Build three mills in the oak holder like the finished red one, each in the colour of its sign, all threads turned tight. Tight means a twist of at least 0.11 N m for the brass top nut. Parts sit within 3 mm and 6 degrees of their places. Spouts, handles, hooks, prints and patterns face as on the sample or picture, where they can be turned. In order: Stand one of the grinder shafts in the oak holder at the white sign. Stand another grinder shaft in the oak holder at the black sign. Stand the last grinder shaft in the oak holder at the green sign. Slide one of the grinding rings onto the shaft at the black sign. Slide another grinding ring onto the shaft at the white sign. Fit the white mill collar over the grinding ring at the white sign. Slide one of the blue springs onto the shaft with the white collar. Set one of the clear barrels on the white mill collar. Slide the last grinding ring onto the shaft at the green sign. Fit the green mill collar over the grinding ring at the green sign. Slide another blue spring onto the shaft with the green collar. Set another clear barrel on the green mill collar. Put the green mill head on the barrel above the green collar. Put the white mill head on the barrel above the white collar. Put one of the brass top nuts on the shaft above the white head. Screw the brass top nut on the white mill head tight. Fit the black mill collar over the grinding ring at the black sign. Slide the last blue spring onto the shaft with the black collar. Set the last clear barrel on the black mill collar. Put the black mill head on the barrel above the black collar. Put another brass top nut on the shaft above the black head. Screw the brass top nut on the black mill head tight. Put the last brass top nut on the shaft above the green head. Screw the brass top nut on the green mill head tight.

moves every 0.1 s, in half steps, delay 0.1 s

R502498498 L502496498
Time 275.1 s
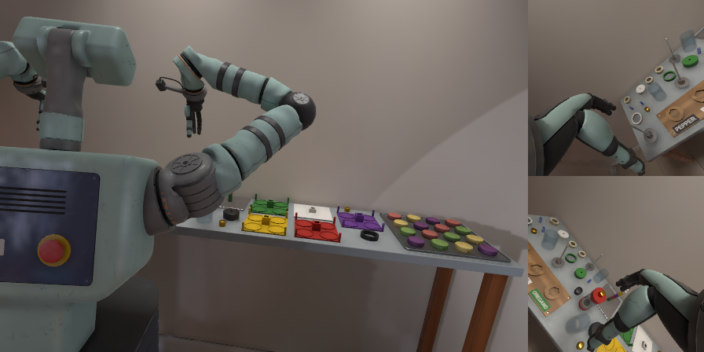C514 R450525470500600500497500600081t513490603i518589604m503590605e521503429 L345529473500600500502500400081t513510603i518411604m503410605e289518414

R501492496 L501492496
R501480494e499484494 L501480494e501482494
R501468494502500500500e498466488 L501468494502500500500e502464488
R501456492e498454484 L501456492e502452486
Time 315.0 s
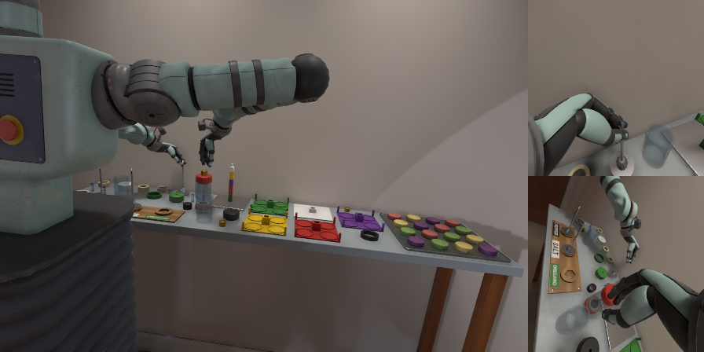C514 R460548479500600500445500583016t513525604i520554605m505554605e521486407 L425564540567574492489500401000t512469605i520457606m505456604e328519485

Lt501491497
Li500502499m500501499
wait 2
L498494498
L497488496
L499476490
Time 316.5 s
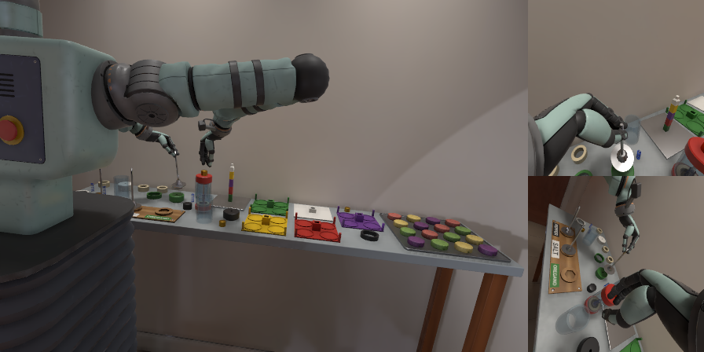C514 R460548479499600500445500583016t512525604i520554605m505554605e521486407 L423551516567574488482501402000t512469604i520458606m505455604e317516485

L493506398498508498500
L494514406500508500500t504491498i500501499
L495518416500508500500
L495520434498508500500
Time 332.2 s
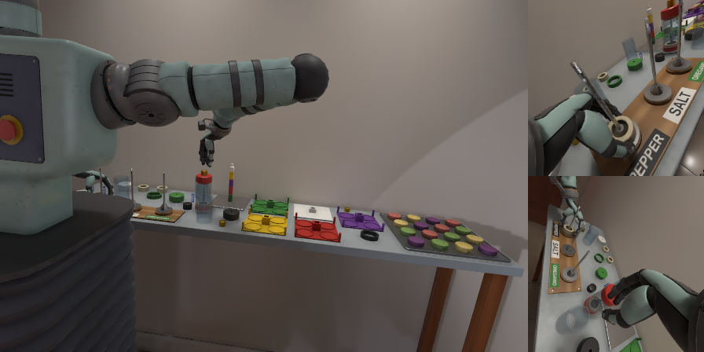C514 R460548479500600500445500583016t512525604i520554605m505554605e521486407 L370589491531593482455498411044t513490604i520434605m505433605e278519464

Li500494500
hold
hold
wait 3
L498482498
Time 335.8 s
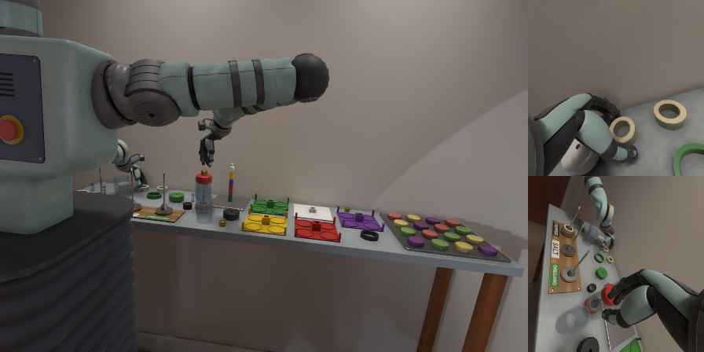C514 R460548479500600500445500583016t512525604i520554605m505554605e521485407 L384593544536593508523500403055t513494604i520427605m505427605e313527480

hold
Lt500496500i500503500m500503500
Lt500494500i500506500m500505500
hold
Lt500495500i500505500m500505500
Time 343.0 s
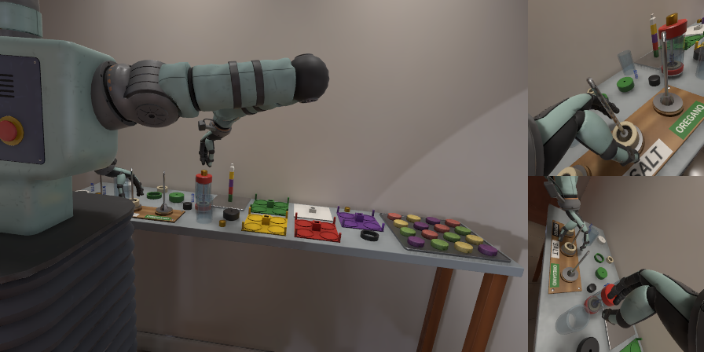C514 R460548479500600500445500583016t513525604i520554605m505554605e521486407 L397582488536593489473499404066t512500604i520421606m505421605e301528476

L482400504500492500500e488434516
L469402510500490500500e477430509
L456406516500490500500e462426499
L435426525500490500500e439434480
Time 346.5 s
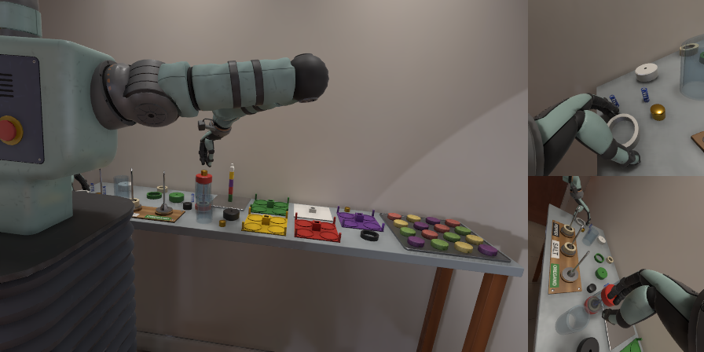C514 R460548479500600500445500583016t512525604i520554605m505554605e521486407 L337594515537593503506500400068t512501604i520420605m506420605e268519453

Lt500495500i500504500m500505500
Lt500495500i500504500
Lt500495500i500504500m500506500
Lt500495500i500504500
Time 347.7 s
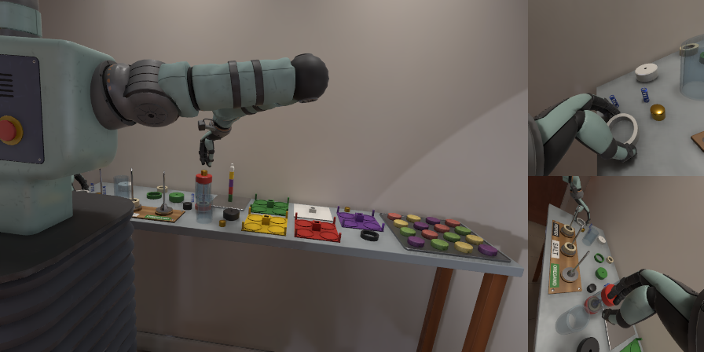C514 R460548479500600500445500583016t512525604i520554605m505554605e521486407 L337594515537593503506501400052t513492605i520428605m506427605e268519453

Li500504500m500503500
hold
Lt500494500
hold
L500496498
L500482498
L500464498
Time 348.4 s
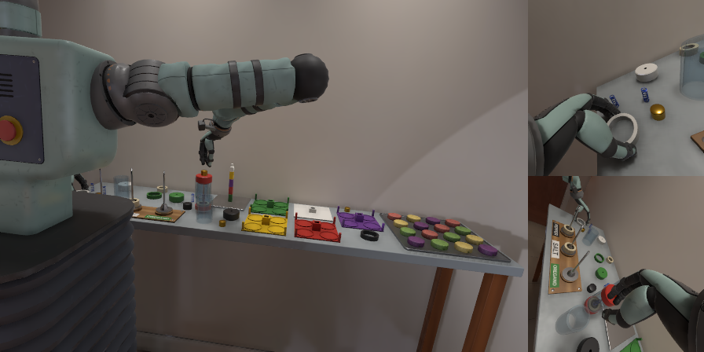C514 R460548479500600500445500583016t513525604i520554605m505554605e521486407 L337593515537593503506500400051t513492605i520428605m506427605e268518453

L504440497500504498500
L509420495500510498500
L523406489500512500500e493430507
L536400483498512500500e499434510
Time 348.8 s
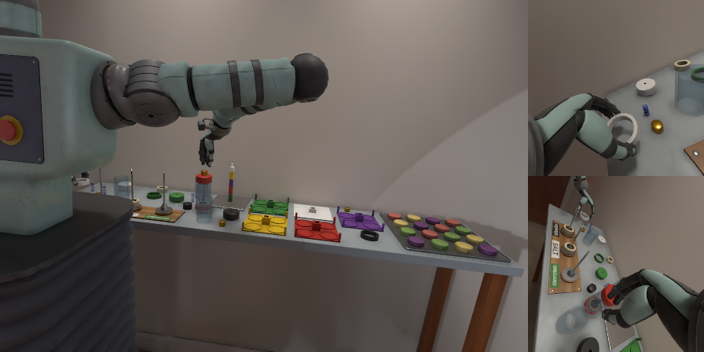C514 R460548479500600500445500583016t512525604i520554605m505554605e521486407 L339579514538593501502500400051t513492605i520428605m506427605e266510453

L551406477498512500500e506452513
L565418469500514500500e513466521
L578432464500514500500
L588444460500512500500
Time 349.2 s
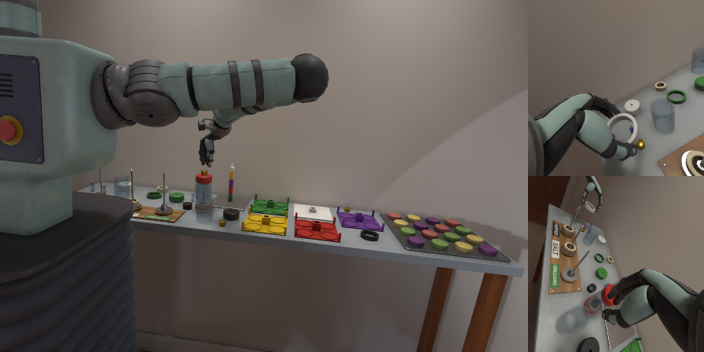C514 R460549479500600500445500583016t513525604i520554605m505554605e521486407 L351561509537593497492500400051t513492605i520428605m506427605e267499456

L594458459500512498500
L597470457500514498500
L599482455500514500500
L599490453500514500500
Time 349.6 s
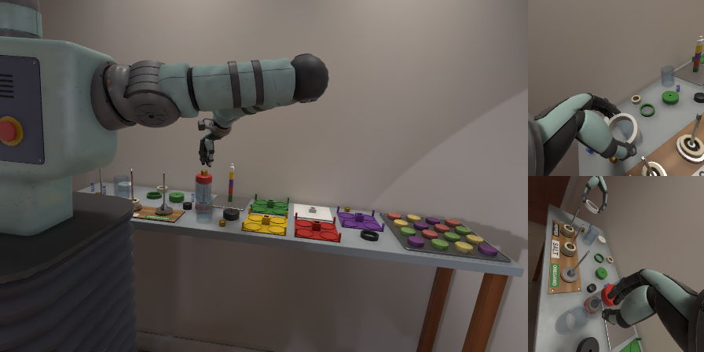C514 R460548479500600500445500583016t512525604i520554605m505554605e521486407 L372553500537593494483500402051t513492605i520428605m506427605e276500467

L595496455500512498500e582518556
L589500458500512498500
L570502467500510498500
L545504476500506500500
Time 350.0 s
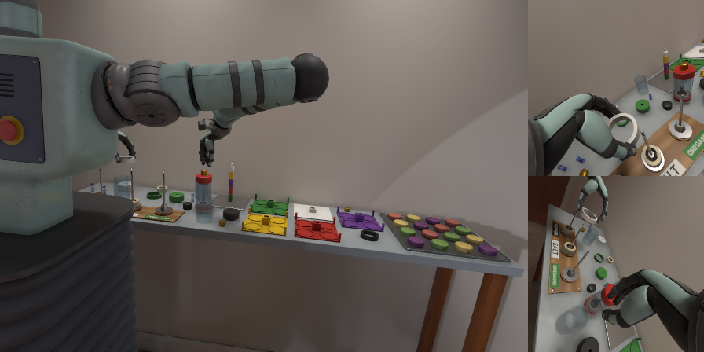C514 R460548479500600500445500583016t513525604i520554605m505554605e521486407 L392553491536593490473500404051t513492605i520428605m506427605e294504479

L521500487
hold
hold
hold
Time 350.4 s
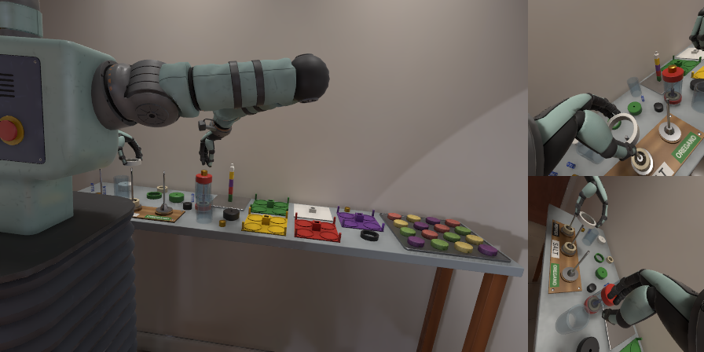C514 R460548479500600500445500583016t513525604i520554605m505554605e521486407 L397553489536593490472500404051t513492605i520428605m506427605e300506482

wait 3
L498498498
hold
hold
L497514494503500504500
L499534492503500508500
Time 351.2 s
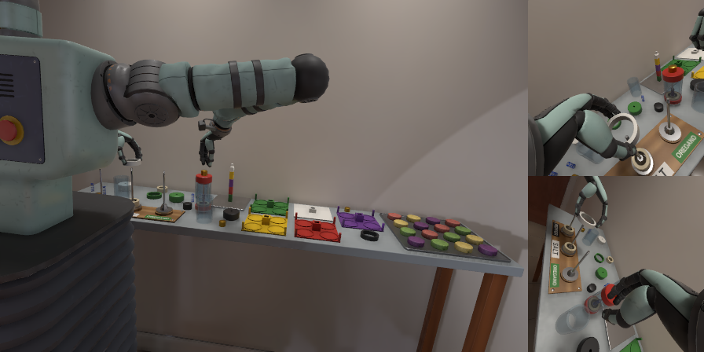C514 R460548479500600500445500583016t513525604i520554605m505554605e521486407 L397553489536593489472500404051t513492605i520428605m506427605e300506482

L501556494
L500572498
L498584498
L496588499e502560482
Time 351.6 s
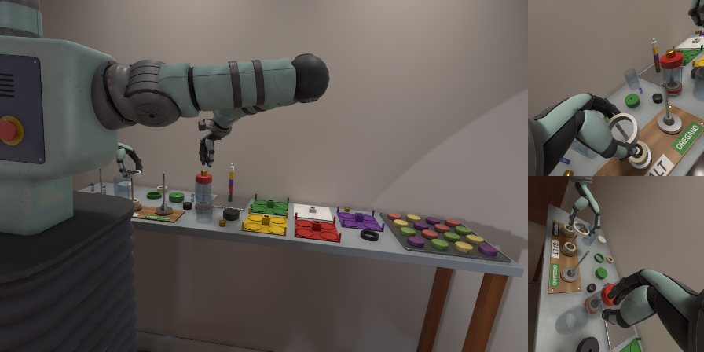C514 R460548479499600500445500583016t513525604i520554605m505554605e521486407 L397565488533594490472500404051t513492605i520428605m506427605e302515481

L496576499e504546485
L497556496
L498540498
L500528498
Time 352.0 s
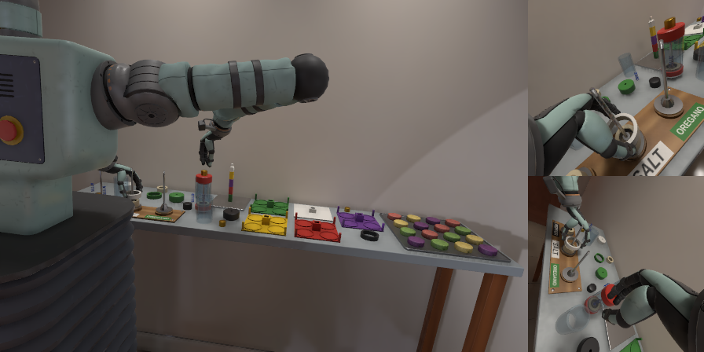C514 R460548479500600500445500583016t513525604i520554605m505554605e521486407 L397582488533594490472500404051t513492605i520428605m506427605e303526478

L500526498
L498522498t500495500i500503500m500502500
L496512499t500498500i500501500m500501500
L498500498t500501500i500499500m500499500
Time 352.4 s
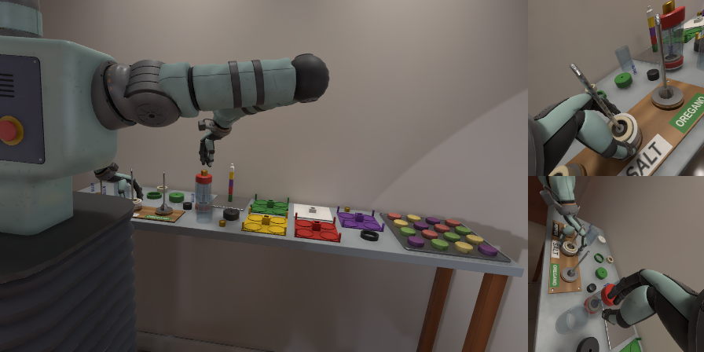C514 R460548479500600500445500583016t512525604i520554605m505554605e521486407 L397589488533594491472500404051t513492605i520428605m506427605e303531476

Lt500501500i500498500m500498500
Lt500502500i500498500m500498500
Lt500503500i500497500m500497500
Lt500507500i500494500m500494500
Lt500507500m500495500
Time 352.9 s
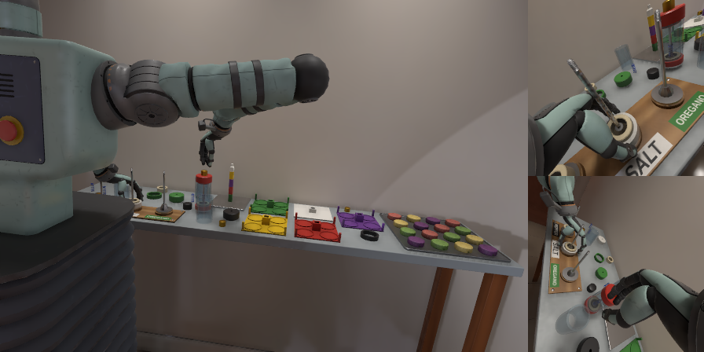C514 R460548479500600500445500583016t513525604i520554605m505554605e521486407 L397589488533594491472500404056t513494605i520426605m506425605e303531476

hold
hold
L498498498
hold
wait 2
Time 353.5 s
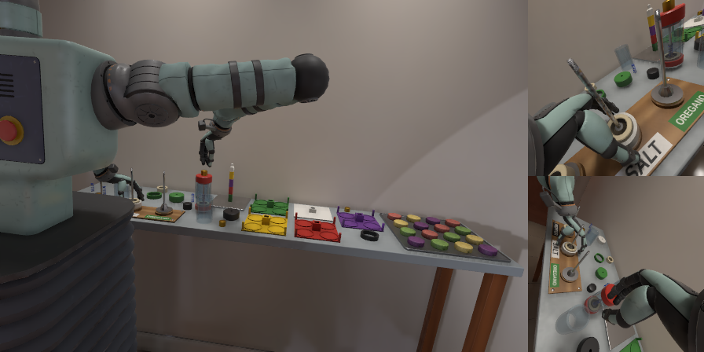C514 R460548479500600500445500583016t513525604i520554605m505554605e521486407 L397589488533594491472500404068t513501605i520421605m506420605e303531476

L498482498
L498462498502502502500
L496440501503506506500e501452520
L493422505503508508500t500499500i500502500m500503500e497432525
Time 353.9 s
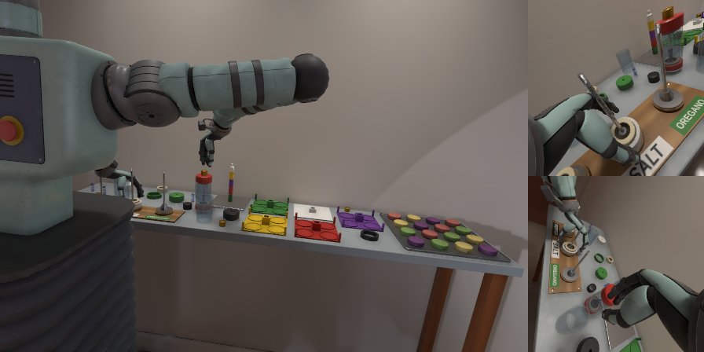C514 R460548479500600500445500583016t512525604i520554605m505554605e521486407 L396582488531595491470501405068t513501605i520421605m506420605e303526478

L484406514505510509500t500493500i500508500m500508500e487414524
L469400524506512511500t500489500i500511500m500512500
L452410537504512512500t500490500i500511500m500512500
L438428550504514512500t500490500i500511500m500512500
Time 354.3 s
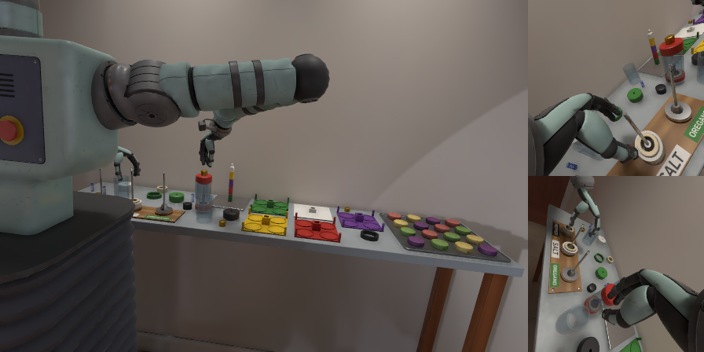C514 R461548479499600500445500583016t513525604i520554605m505554605e521486407 L390563494523597492462502407049t513492605i520431606m506431605e297506481

L425454560506514511500t500490500i500512500m500512500
L418478567505512509500t500490500i500505500m500505500
L416506569506512511500t500491500i500506500m500505500
L418526567506512511500t500498499i499504499m499503499
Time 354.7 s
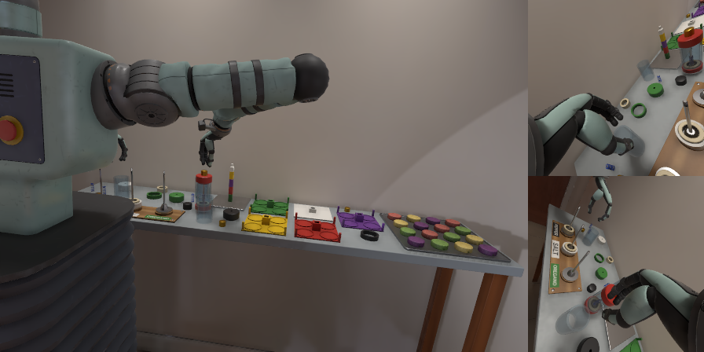C514 R460548479500600500445500583016t513525604i520554605m505554605e521486407 L375557507515599494454502411030t513483605i520440606m506440605e287497475

L425544562506512511500t500499500i500503500m500502500
L433560557506512511500t500498500m500501500
L445574545508512511500t500493499i500502500m500502500e498524498
L456580534508512511500t500498500i500501500m500501500e506532503
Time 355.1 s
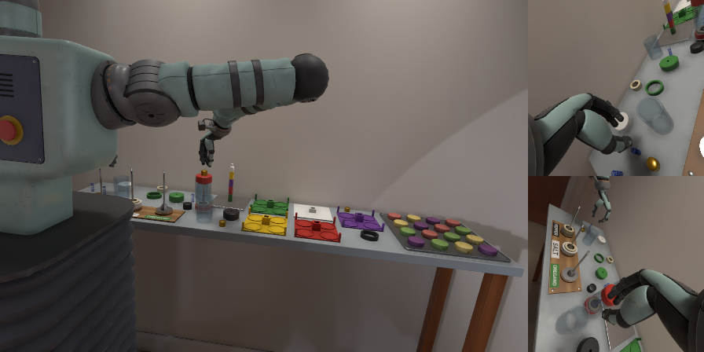C514 R460548479500600500445500583016t513525604i520554605m505554605e521486407 L358571521505600497445501417023t513479605i520443605m506443605e281500471

L474566520505510509500i499500500
L489548506503506506500i500499500m500499500
L496526499503502504500
hold
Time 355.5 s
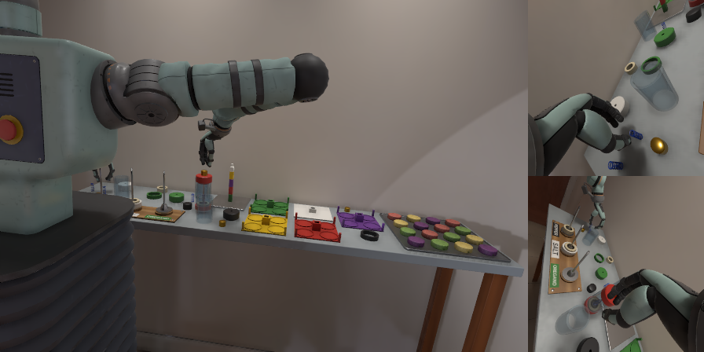C514 R460548479500600500445500583016t512525604i520554605m505554605e521486407 L354582524501600499441500420022t513478605i520443605m506443605e283505472

hold
hold
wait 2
L502512498
L504526497
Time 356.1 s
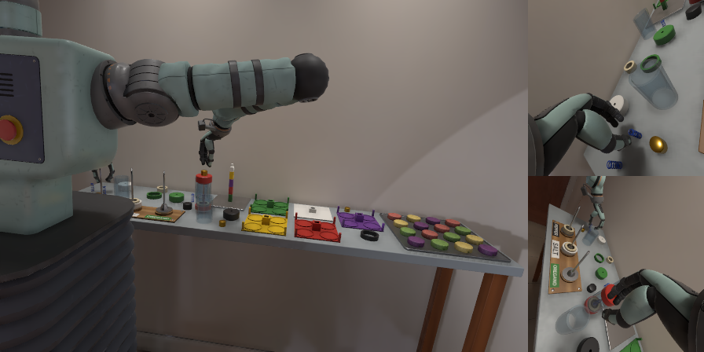C514 R460548479500600500445500583016t513525604i520554605m505554605e521486407 L354583524500600500441500419023t513478605i520443605m506443605e283506472

L502532498
L500528498
L499516496
hold
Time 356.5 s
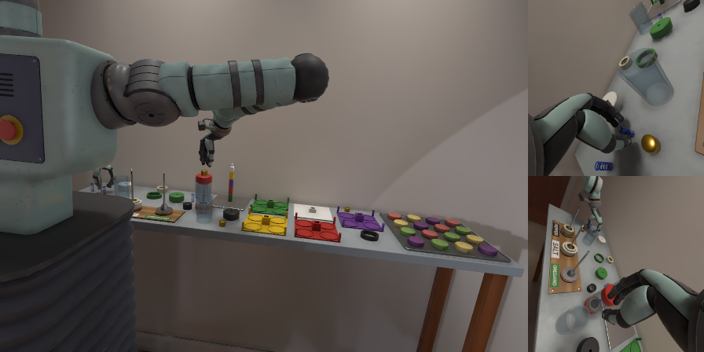C514 R460548479500600500445500583016t512525604i520554605m505554605e521486407 L355589524500600500441500420023t513478605i520443605m506443605e284511472

L500498498
Lt500496500i500503500m500503500
Lt500494500i500505500m500505500
Li500505500
Lt500495500i500505500m500505500
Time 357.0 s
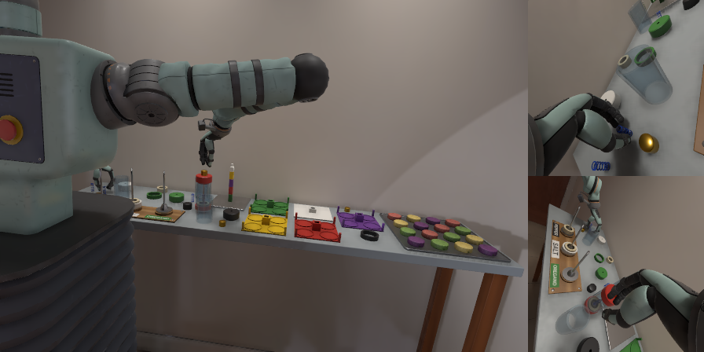C514 R460548479500600500445500583016t512525604i520554605m505554605e521486407 L355590524500600500441500419018t513476605i520445605m505445605e284512472

Lt500495500i500505500m500505500
Lt500495500i500505500m500505500
Lt500495500i500506500m500505500
Lt500500499i500506500m500501500
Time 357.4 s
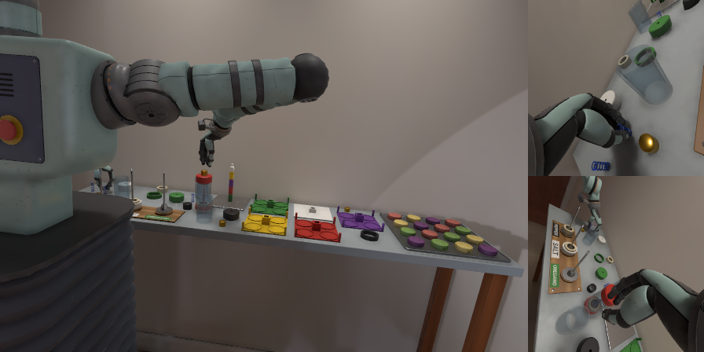C514 R460548479500600500445500583016t512525604i520554605m505554605e521486407 L355590524500600500441500419007t513470605i520451606m506451606e284512472

Lt500495498i499502499m500502499
L498498498t500494498
Lt501492498m500503499
Li500502500
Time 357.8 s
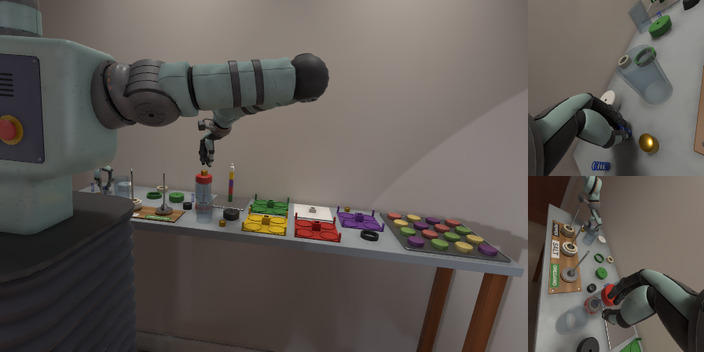C514 R460548479500600500445500583016t513525604i520554605m505554605e521486407 L355590524500600500441500419005t513470605i520453605m506451606e284512472

Lt500494499
hold
hold
L500482498
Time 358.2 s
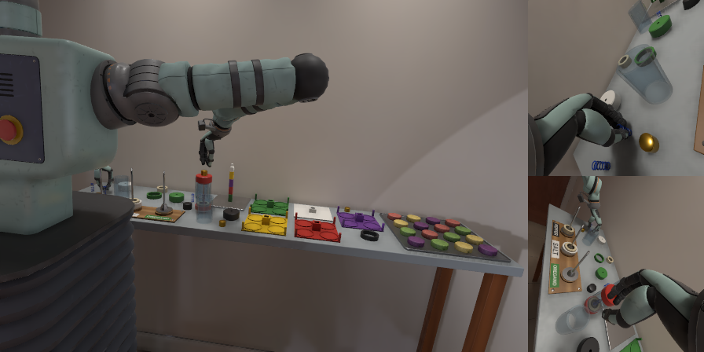C514 R460548479500600500445500583016t513525604i520554605m505554605e521486407 L355590524500600500441500419005t513469605i521453606m506451606e284512472

L502464498
L505440493
L514420486
L529410474
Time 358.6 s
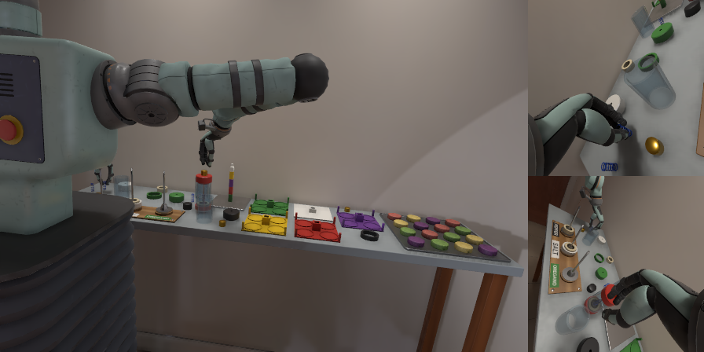C514 R460548479500600500445500583016t512525604i520554605m505554605e521486407 L355583524500600500441500419005t513469605i521453606m506451606e283507472

L541408462e505448507
L552414453e514452512
L561424446e524464517
L569432441e531468522
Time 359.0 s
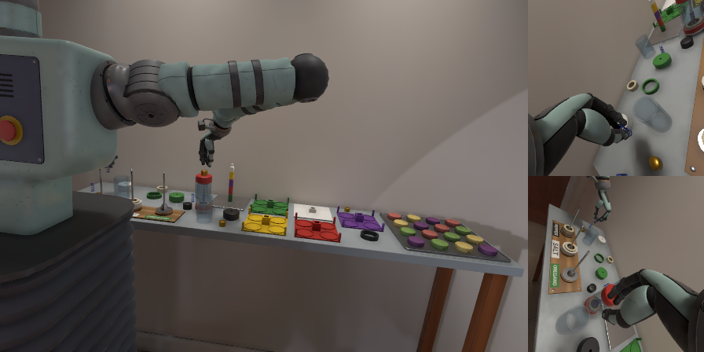C514 R460548479500600500445500583016t513525604i520554605m505554605e521486407 L364564516500600500441500419005t513469605i521453606m506451606e284496473

L572440436e546470528
L574450434
L576456434
L578470431
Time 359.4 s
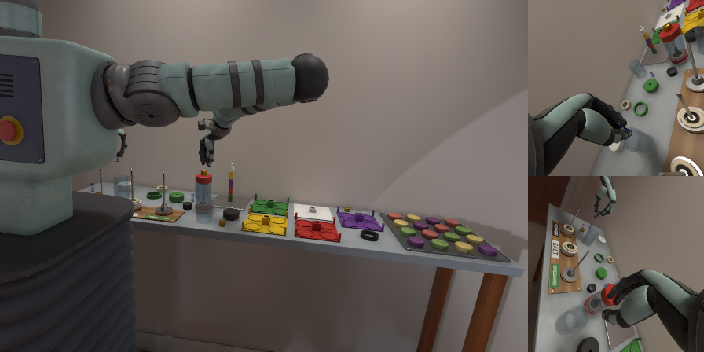C514 R460548479500600500445500583016t512525604i520554605m505554605e521486407 L382550501500600500441500419005t513469605i521453606m506451606e297489481

L574482436
L554500451t501495498i499503498m499504498
L530514470
L512512484500502498500
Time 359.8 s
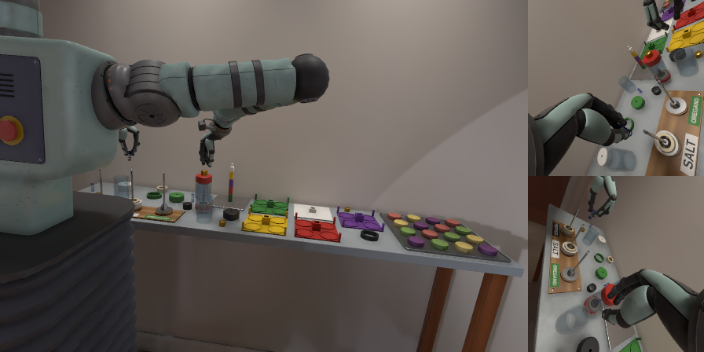C514 R461548479500600500445500583016t513525604i520554605m505554605e521486407 L395548490500600500441500419005t513469605i521453606m506451606e309487485

hold
hold
hold
L500506498500500502500
